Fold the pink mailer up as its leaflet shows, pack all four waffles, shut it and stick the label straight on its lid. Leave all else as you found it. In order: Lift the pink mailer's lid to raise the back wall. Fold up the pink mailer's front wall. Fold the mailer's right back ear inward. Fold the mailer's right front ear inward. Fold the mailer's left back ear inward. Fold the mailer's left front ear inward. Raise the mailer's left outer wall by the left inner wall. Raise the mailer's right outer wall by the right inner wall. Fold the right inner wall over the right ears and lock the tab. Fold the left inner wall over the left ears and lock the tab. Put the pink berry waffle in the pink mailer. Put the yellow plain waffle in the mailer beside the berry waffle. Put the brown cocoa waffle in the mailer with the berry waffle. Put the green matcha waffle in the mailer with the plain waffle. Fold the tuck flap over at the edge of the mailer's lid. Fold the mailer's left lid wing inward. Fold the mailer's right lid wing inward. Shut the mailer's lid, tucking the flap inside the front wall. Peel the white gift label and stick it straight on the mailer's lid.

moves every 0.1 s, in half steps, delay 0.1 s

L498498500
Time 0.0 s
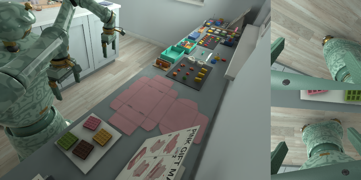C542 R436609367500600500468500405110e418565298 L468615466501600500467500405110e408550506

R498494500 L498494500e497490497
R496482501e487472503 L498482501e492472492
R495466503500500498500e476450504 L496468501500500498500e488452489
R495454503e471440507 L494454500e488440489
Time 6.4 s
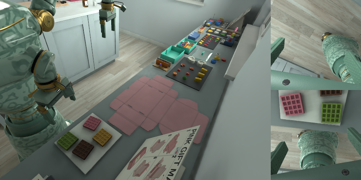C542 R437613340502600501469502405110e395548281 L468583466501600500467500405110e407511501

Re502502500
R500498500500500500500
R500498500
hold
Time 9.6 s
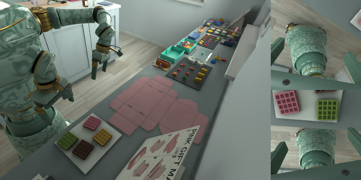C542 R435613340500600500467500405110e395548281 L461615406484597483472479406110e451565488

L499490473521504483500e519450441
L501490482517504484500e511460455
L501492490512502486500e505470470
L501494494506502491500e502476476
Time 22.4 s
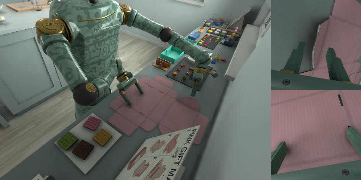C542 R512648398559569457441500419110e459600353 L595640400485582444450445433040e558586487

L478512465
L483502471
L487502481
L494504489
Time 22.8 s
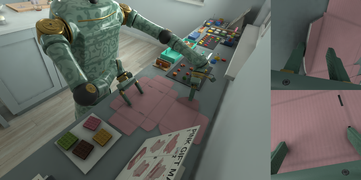C542 R512648398559568457441500419110e459600353 L591642394485582444450445433040e557588482

hold
L498500496
L500500497
hold
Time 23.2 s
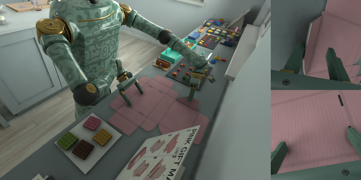C542 R512648398559568457441500419110e459600353 L590642393485582444450445433040e556588482

hold
hold
L503502497
hold
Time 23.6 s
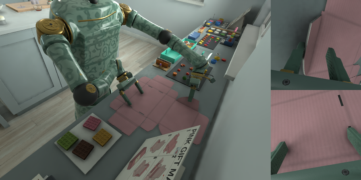C542 R512648398559568457441500419110e459600353 L590642393485582444450445433040e556588482

hold
hold
L503502497500500500460
hold
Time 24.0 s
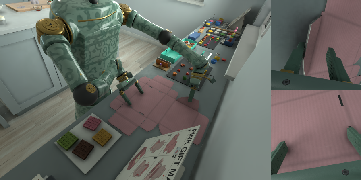C542 R512648398559568457441500419110e459600353 L590643392485582444450445433040e556588481

L500500497
hold
L499498499497500500500
L499496499493500499500
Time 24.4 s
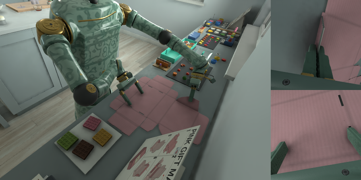C542 R512648398559568457441500419110e459600353 L590643392485582444450445433002e556588481

L497488500487500497500
L493476502480500490500
L489464506471502485500e513508579
L485456511465504482500e510510586
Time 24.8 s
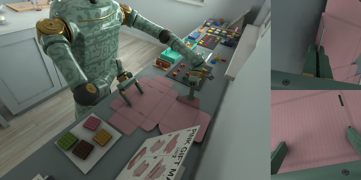C542 R512648398559568457441500419110e459600353 L590639393491575435446441440002e558590489

L481454515462508485500
L478454518461512487500
L476456519462516488500
L474458520462520488500
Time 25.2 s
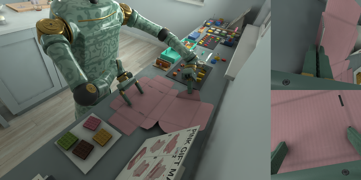C542 R512648398559568457441500419110e459600353 L586630396495555417434436461002e558594506

L473462522464526489500
L474464523465528491500
L474468523468530488500
L472470523471534488500
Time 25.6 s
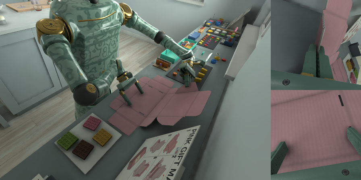C542 R512648398559568457441500419110e459600353 L581623401484533407424436490003e554602515

L472474523475534486500
L470476522478534483500
L470480522479534481500
L469482523482536478500e495514482
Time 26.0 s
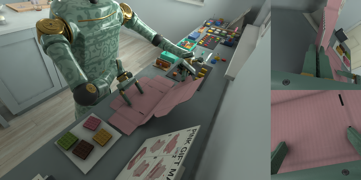C542 R512648398559568457441500419110e459600353 L575617406466519408417448520003e550608515

L469486523483536477500e493514478
L467488522486534474500e494512479
L466490523487532472500e499504486
L465494522488530471500e502496494
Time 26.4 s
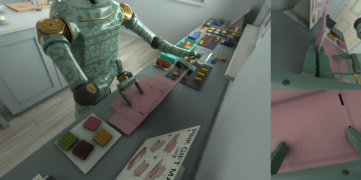C542 R512648398559568457441500419110e459600353 L569615412449515415416470545003e548612512

L465496522490530469500
L462498522491530468500
L462500522492528466500
L462502522494526465500
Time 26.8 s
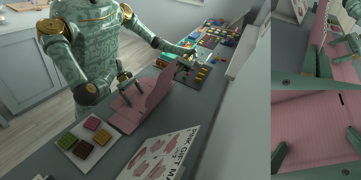C542 R512648398559568457442500419110e459600353 L562614417438521425422496563003e548612512

L460504521494524465500
L460508521494524465500
L462510519495522463500
L462512519495520461500
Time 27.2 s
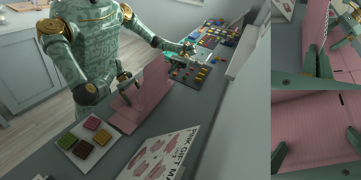C542 R512648398560568458442501418110e458600353 L555615422434533433436522574003e548612515

L462516519495518461500
L463520518496518462500
L463522518495514461500
L464524516493510459500
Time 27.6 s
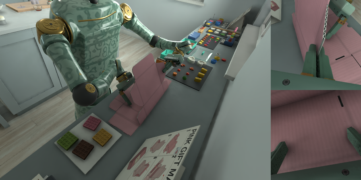C542 R512648398560568458443500418110e458599352 L548618427437548439456543579003e547613519

L467528513493506462500
L472528510495504466500
L482522505497500476500
L492514501501498490500
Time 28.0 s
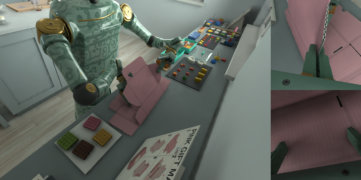C542 R512648398559568457441500419110e459600353 L542623431448558437475559576002e542616526

hold
hold
hold
L493506496496486502540
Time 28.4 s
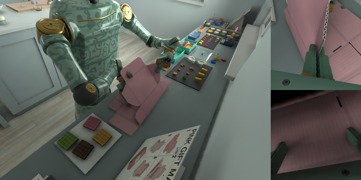C542 R512648398559568457441500419110e459600353 L542623431449559437476561576002e541617527

L489504498488472505540
L484502500483468507540
L490498499484468510540
L505490494485468526540
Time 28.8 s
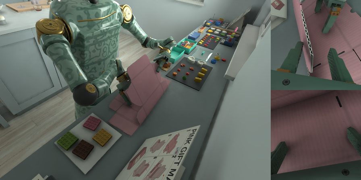C542 R512648398559568457441500419110e459600353 L539623431458552425464566566046e533621533

L521482489487468545534
L533478481494476556500
L542474476500486561500e518502471
L551476478501496559500
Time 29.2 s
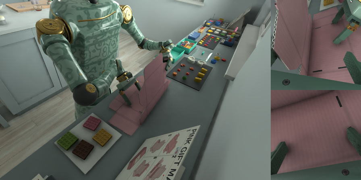C542 R512648398559568457441500419110e459600353 L542620429464534413433556549110e526626535

L555480490501498557500
L554488518503486551500
L548494540509472548500
L531500538518466546500
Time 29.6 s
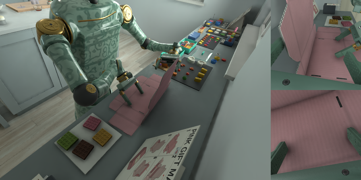C542 R512648398559568457441500419110e459600353 L555615430460517410412518543109e532624531

L514504523527464545500
L505506512533464545500
R494522500503500508500 L501504508533466545500
R490502505504490514500 L499504507533466545500
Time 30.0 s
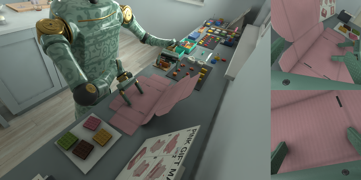C542 R512648398559568457441500419110e459600353 L557616435478525406403481518109e530618544

R486480509503476524500 L499506507536466547500
R485466514495460530500 L498504506537466546500
R483464517492448533500 L493504507537466543500e533440511
R481474515491442535500 L492506506537466543500e531458495
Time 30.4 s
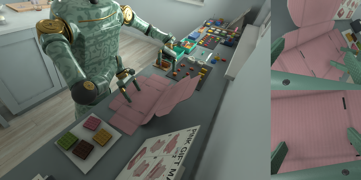C542 R509644400555577468461490409110e459594350 L557617436490544411415450484109e536604552

R481480513489438533500 L493508502538466544500e533472481
R482486511488438532500 L494510500542466543500e537482464
R484488512488440532500 L490514496546468538500
R485490511488440532500 L483524483551474529500
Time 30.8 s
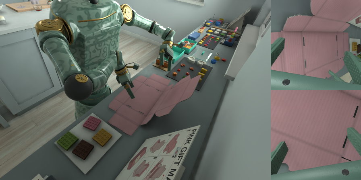C542 R506640402547587482502479402110e457583345 L556618437494563423438437453109e543597549

R485492511489440530500 L477534469556484518500
R485492511491440532500 L472542454561496503500
R482494511489440533500 L468548445563506492500
R482498511489440533500 L470556444563510486500
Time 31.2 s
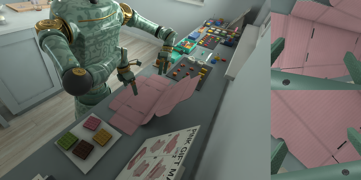C542 R502638405528596492554478419110e458576344 L551626429493591458453460421109e554597526

R485506511493444532500 L473566449557508487500
R491524508499458528500 L480582459545506492500
R495538503506476524500 L487590470531502495500e475530417
R496530502505490512500 L492578485515500498500
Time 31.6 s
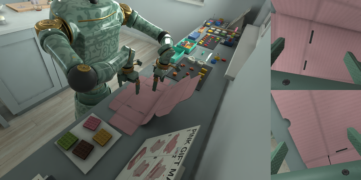C542 R499642407507600496583492445110e462574346 L546642418499600496447496416109e557594494

R499510501502498504500 L496556496
R499500501 L499528501
L499520504
hold
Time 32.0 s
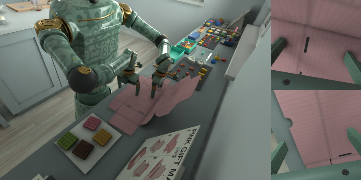C542 R499644407504600498584496446110e462577347 L546649417501600500447501415109e554599488

hold
hold
hold
R503498500
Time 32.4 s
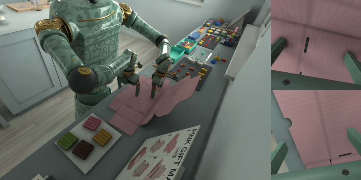C542 R499644407504600498584496446110e461577346 L546649417501600500447501415109e554599489

R504498498
hold
hold
hold
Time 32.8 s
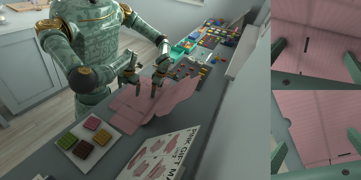C542 R499644407504600498584496446110e461577346 L546649417501600500447501415109e554599489

R499520499500498500500
R497540495
R497542495
R501530496
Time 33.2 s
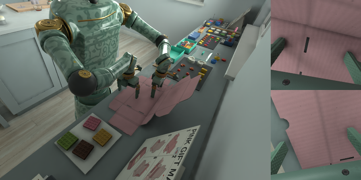C542 R499648406504600498585496447110e461580346 L546649417501600500447501415109e554599489

R512516492
R522510487
R523500486
R515488492
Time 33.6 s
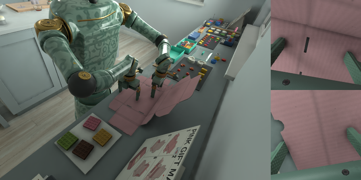C542 R500651405502600499585498447109e460582347 L546649417502600500447501415109e554599489

R514476493
R514468493
R517466493
R521466492
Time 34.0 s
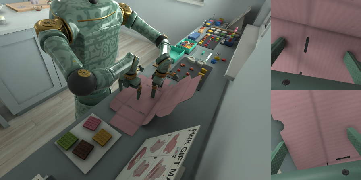C542 R501647404502600498585497448110e461579346 L546649417502600500448501415109e554599489

R525464490
R529464485
R534468482
R530472484498502493500
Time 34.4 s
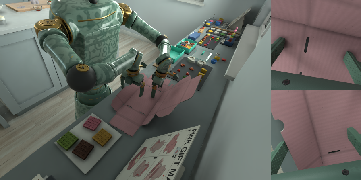C542 R504640403502600498585497448110e461574346 L546649417502600500448501415109e554599489

R500480503492502485500e497488495
R465492525486502477500e501492501
R451510531481502473500e509498508
R459526525480502469500e518510516
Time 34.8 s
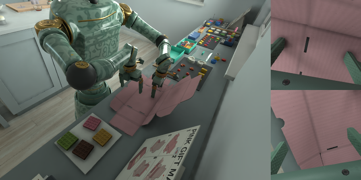C542 R502636404514599491584484448110e461571345 L546649417501600500448501415109e554599489

R475538516480500469500
R495536503480500471500
R512520492486500480500
R523502486492500488500
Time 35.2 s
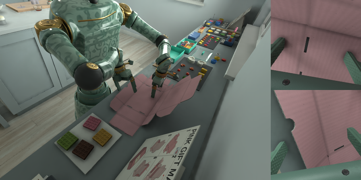C542 R498643407535591478577458452110e466575350 L546649417501600500448501415109e554599489

R525480484
R522462487
R523458486
R529460483
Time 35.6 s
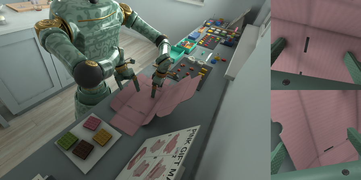C542 R502639404538589476576455453110e466573349 L546649417501600500448501415109e554599489

R534466479503500500500
R541470475503500500500
R545482470501500501500
R549494469500500503500
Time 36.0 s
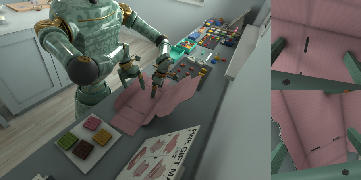C542 R509631400537590477577457453110e463568347 L546649417502600500448501415109e554599489

R549506469
R548516470
R539522473
R531526480
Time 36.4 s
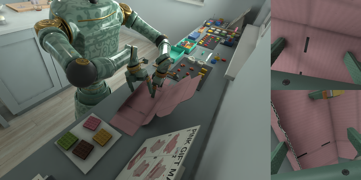C542 R518633394535591478577459452110e462569346 L546649417502600500448501415109e554599489

R523526483
R515524489
R497504500
R482484508
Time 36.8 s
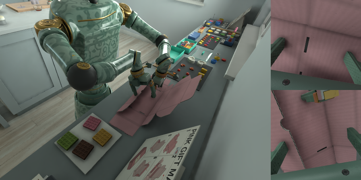C542 R522636392535591478577459452110e462573346 L546649417502600500448501415109e554599489

R465466515500500500500
R451456516503500503500
R444452506502500504500
R443452495502500504500
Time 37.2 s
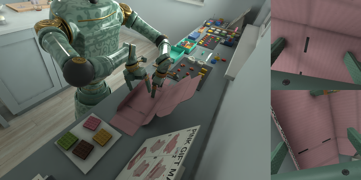C542 R513629395534592479578460452110e460567345 L546649417501600500448500415109e554599489

R450458490502500504500
R461470492502500504500
R480484496
hold
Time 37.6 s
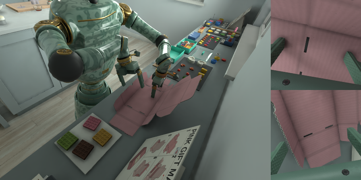C542 R504621393533592480579462451110e454559341 L546649417501600500448501415109e554599489

R500500500
R500500500
R501500496501500501460
R504506474508500499460
